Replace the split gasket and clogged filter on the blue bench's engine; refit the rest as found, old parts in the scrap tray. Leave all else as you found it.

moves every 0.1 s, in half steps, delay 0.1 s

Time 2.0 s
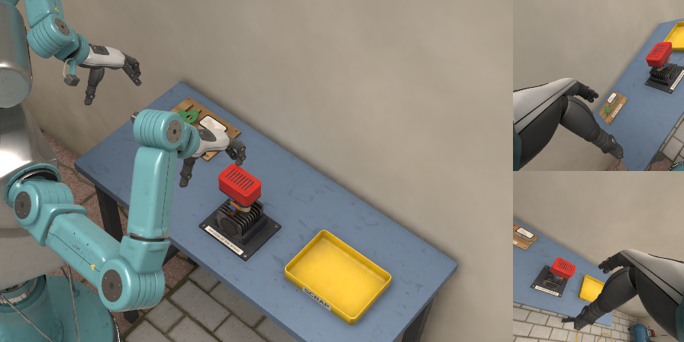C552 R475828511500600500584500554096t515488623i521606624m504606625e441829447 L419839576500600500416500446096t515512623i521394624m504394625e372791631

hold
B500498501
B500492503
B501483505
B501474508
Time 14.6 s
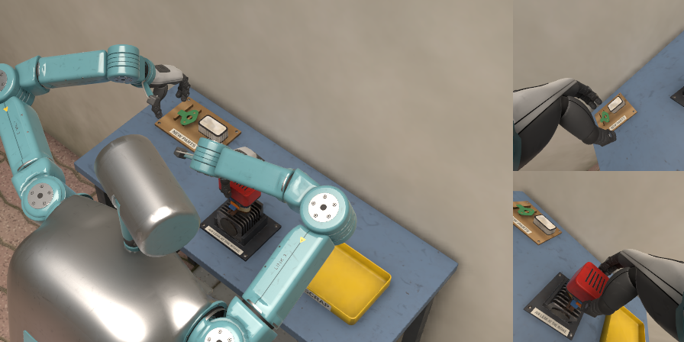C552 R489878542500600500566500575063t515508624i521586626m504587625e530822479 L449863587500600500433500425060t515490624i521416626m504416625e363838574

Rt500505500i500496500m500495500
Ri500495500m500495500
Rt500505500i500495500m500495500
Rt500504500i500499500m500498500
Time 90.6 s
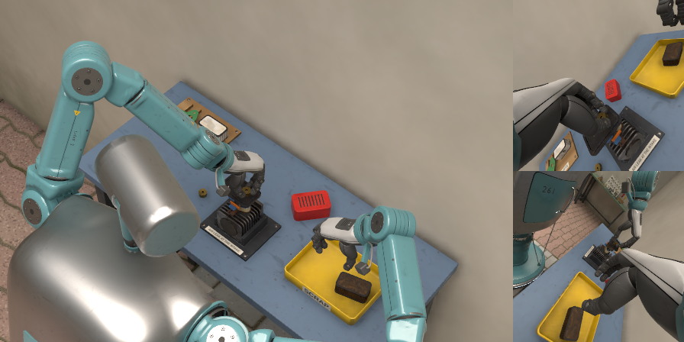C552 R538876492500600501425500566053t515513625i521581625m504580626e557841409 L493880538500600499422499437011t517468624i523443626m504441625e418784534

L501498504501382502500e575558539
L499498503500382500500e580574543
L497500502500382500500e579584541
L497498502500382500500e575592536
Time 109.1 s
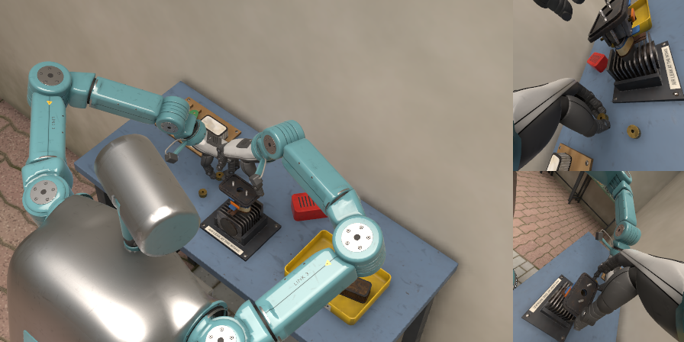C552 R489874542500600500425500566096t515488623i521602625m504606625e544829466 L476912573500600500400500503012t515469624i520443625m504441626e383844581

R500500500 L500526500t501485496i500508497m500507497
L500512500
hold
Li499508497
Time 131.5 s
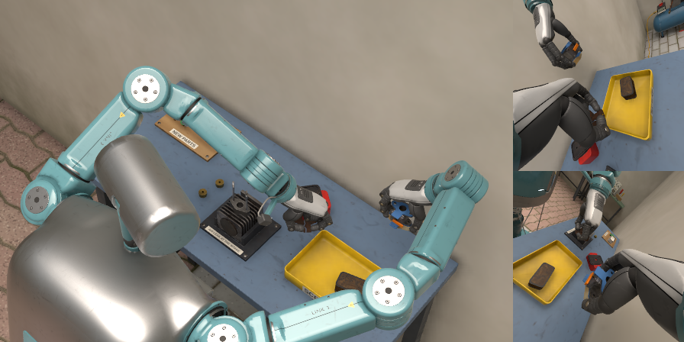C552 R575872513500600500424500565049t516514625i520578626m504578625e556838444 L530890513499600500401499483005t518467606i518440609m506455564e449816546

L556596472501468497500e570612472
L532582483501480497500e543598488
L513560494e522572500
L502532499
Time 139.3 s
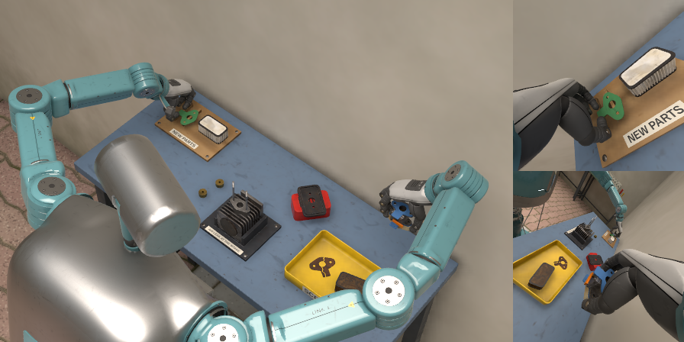C552 R575872513500600500424500565050t516514625i521578626m505578625e556838444 L449918631500600499439499421008t518469606i518437607m506456574e371859578

Lt500498500i500504501
Lt500497500i500504501
Lt500501500i500501500
Lt500499498i500502498m500500499
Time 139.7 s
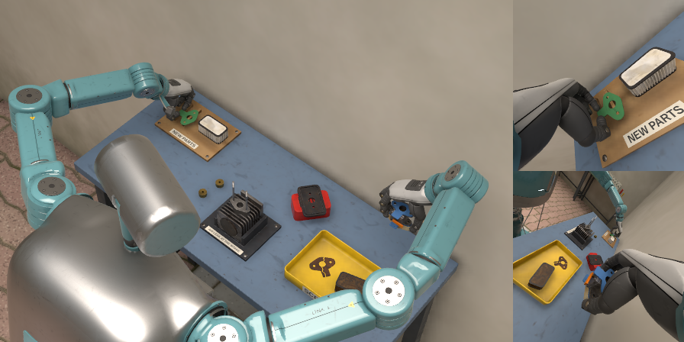C552 R575872513500600500424500565050t516514625i521578626m505578625e556838444 L449918631500600499439499421005t517468607i518440608m506456574e371859578

Lt501498498i501503498m500500497
Lt501496499i501504499
Lt500497499m500500497
Lm500500497
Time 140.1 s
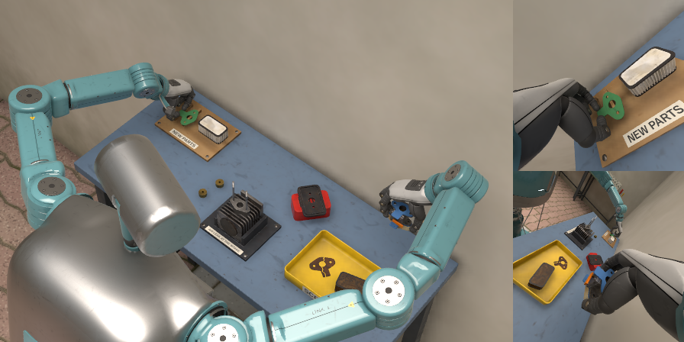C552 R575872513500600500424500565050t516514625i521578626m505578625e556838444 L449918631500600499439499421005t518468606i518440607m507456572e371859578

Lm500500497
R497500499 Lm500500497
R482500502t499511499i500493499 L499496498
R463500503 L499486498m500500497
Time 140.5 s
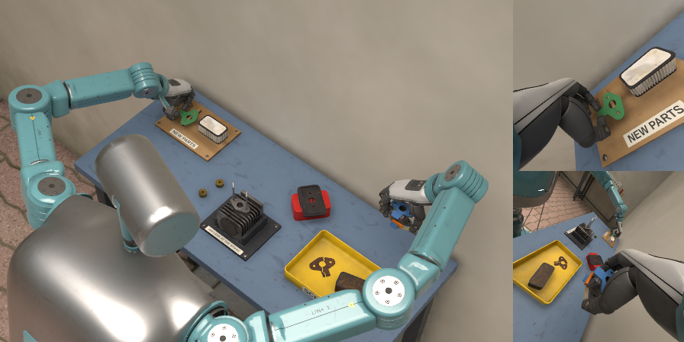C552 R574872513500600500424500565050t516514625i521578626m505578625e557838443 L449918631500600499439499421005t518468607i519440608m507456568e370859578

R442500503 L500470500
R423500501 L502454499
R415502502501502502500e506498462 L502434496e496474501
R413502503e503494469 L504418488e496468501
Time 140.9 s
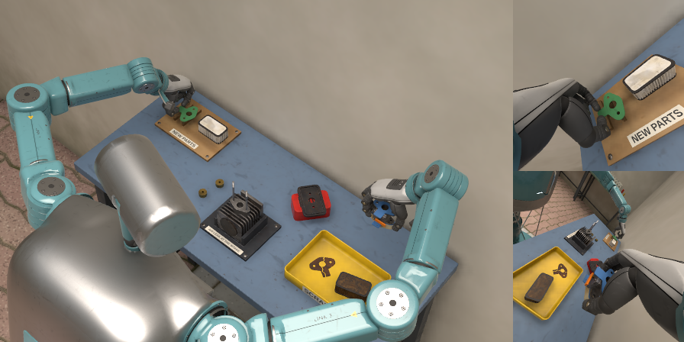C552 R561872514501600500424501565049t514514624i521578626m505579625e558839435 L449911631499600499439499421005t518468607i519440608m507456565e370855578

R413502503 L511406466500496500500e498468501
R417502503 L521404442497490499500e497470499
R435500503498502501500t502511499 L529412422497480499500
R453500503 L535426409499468498500
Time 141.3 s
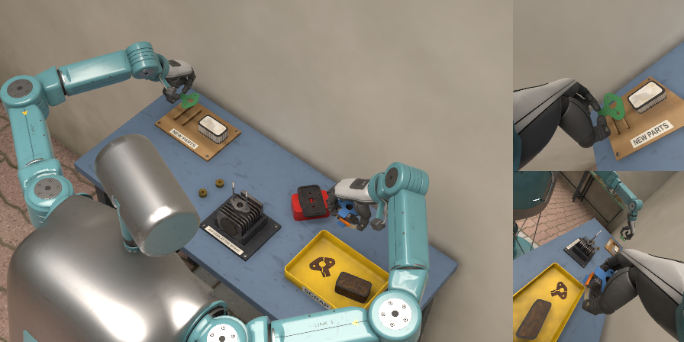C552 R543873515500600500424500565049t514514624i521578626m505579625e558838432 L452891622500600498443499418005t518468607i519440608m507456565e370849578

R475500502501500502500 L540442398499460498500
L541454390499454498500
L542462387498448497500e582468514
L544470386498446497500e602464511
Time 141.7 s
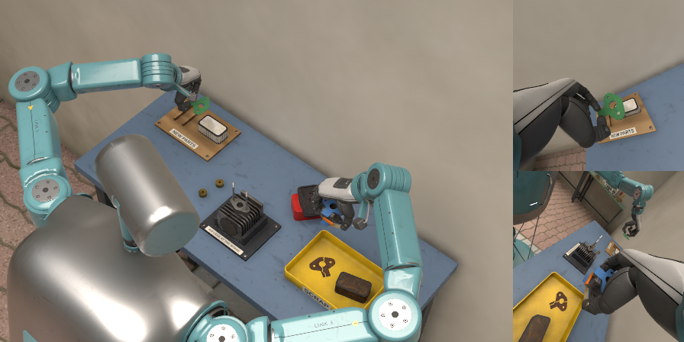C552 R538873515500600500425500566050t515514625i521578626m505578625e558838432 L459880603502600499466499406005t518468607i519440608m507456565e377846580

L544476383498444497500e616446501
L545484380499442498500e624424486
L545488380501440497500e627406467
L545492380501438497500e630402443
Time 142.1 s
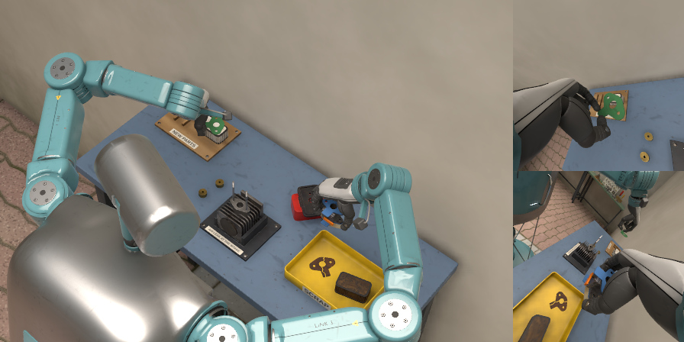C552 R539873515500600500425500566050t515514625i521578626m505578625e558838432 L469875575506600500511499401005t518468607i519440608m507456565e406829578

L543498379501436497500e627404424
L543504382501436497500e620416406
L541508390501440497500e605430398
L535512399501446497500e586424377
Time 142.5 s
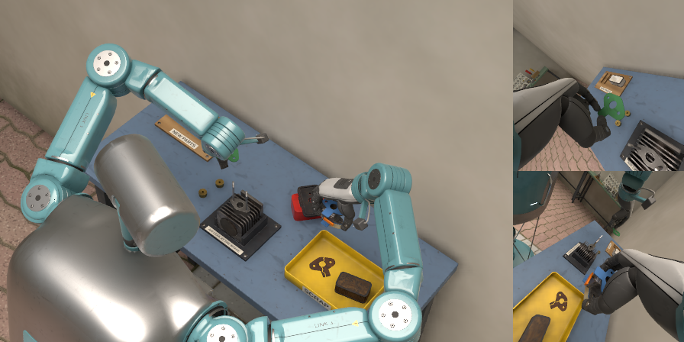C552 R539873515500600500425500566050t515514625i521578626m505578625e558838432 L478874550507600505554500416005t518468607i519440608m507456565e431811559

L526518424501458497500e557426377
L517518454501474497500e534446400
L508514480499488498500e515474447
hold
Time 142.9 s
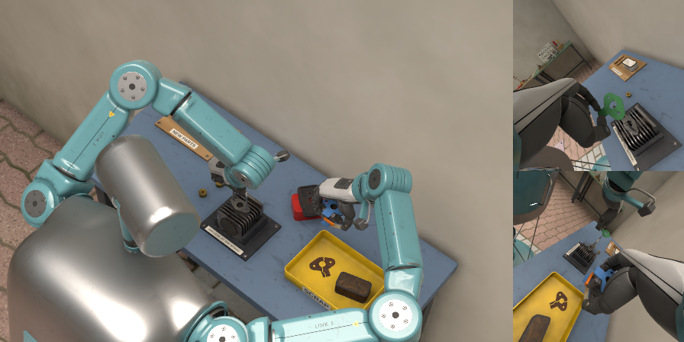C552 R539873515500600500425500566050t515514625i521578626m505578625e558838432 L483878537507599508574500433005t518468607i519440608m507456565e440799539

hold
hold
L499510498495502506500
L501520497492502513500e516526516
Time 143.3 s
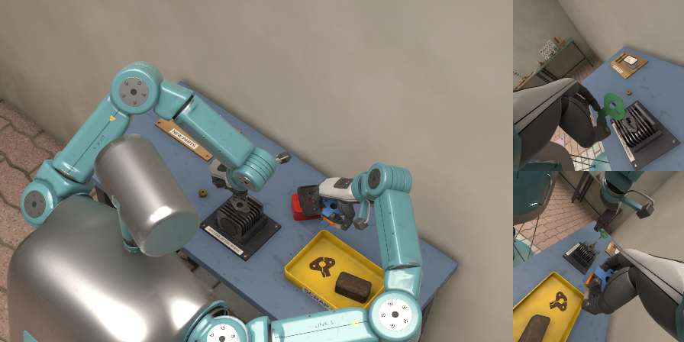C552 R538873515500600500425500566050t515514625i521578626m505578625e558838432 L483878536507600507575500433005t518468607i519440608m507456565e440800539

L502522499e515530522
L500518500e510522518
L498514501e505514511
L499512498e504510507
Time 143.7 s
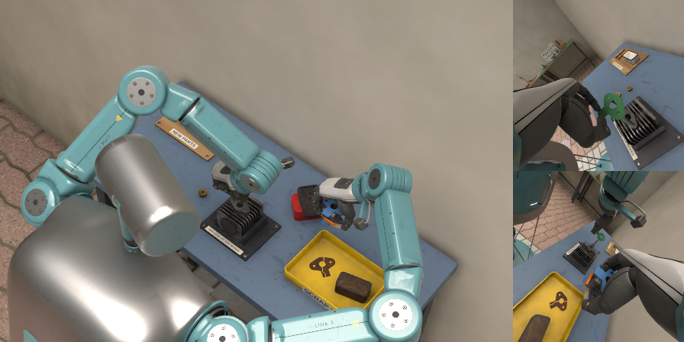C552 R539873515500600500425500566050t515514625i521578626m505578625e558838432 L483882536502600504574501433005t518468607i519440608m507456565e443804542

L500508500
hold
hold
L500500500
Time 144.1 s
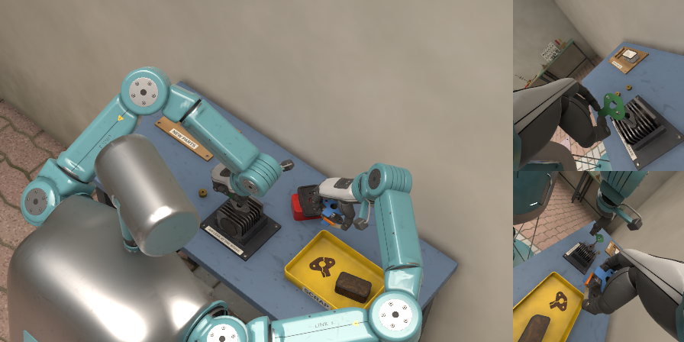C552 R539873515500600500425500566050t515514625i521578626m505578625e558838432 L483884536502600504574501433005t518468607i519440608m507456565e443806543

L500502500
L500510500
L500520500e507502493
L500526500e508500487
L500526500e509502489
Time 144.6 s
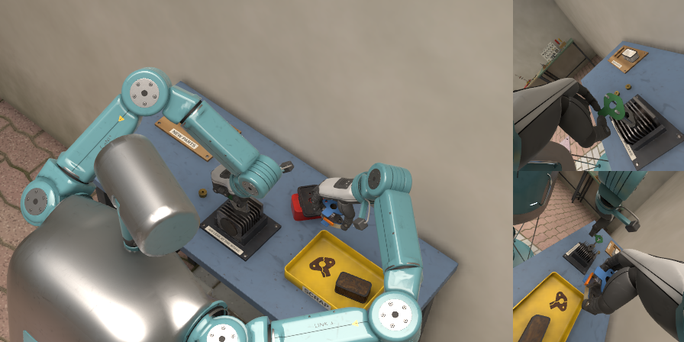C552 R539873515500600500425500566050t515514625i521578626m505578625e558838432 L483887536502600504574501433005t518468607i519440608m507456565e444806542

L500526500e510504490
L500528500e513504487
L500530500e511504488
Rt502511499m500497500 L500528500e511504488
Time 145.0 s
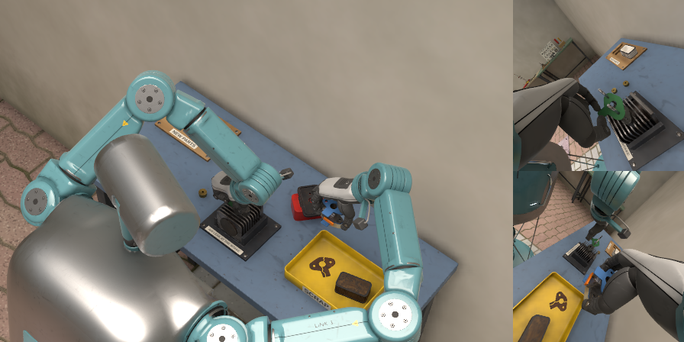C552 R538873515500600500425500566050t515514625i521578626m505578625e558838432 L483893536501600504574502433005t518468607i519440608m507456565e447807539

L500526500e510506490
L500522500e510506490
L500520500e509504492
L502516499e507504493
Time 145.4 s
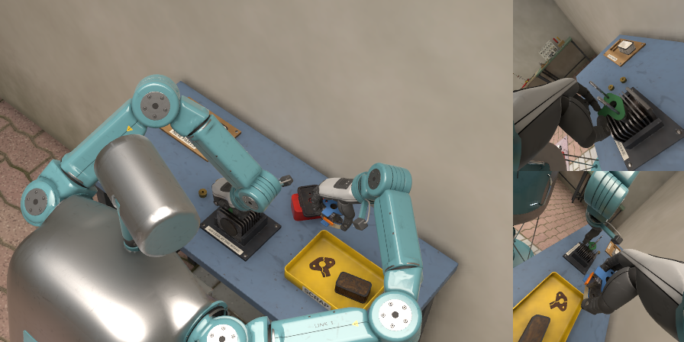C552 R539873515500600500425500566050t517514625i521578626m504578626e558838432 L483898536501600504574502433005t518468607i519440608m507456565e449808537

L500510500e505504497
hold
hold
hold
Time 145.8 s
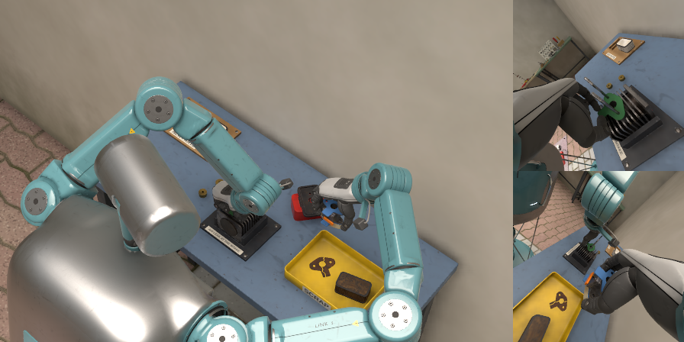C552 R539873515500600500425500566050t517514625i521578626m504578626e558838432 L483900536502600504574501433005t518468607i519440608m507456565e449809537

Lt500498499i500503498m500499499
Lt500499499i500501499m500500499
Lt500501500i500499500m500501500
Lt500502500i500498500m500501501
